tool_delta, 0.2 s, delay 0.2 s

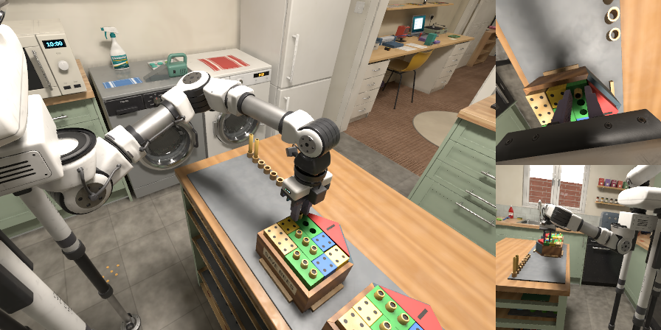R 149 487 414, 1 100 0, 84 -1 54, 25. Base. Camera 606, 2 63 78, 100 -4 0

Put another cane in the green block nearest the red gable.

R500500491500500500502 B500500500
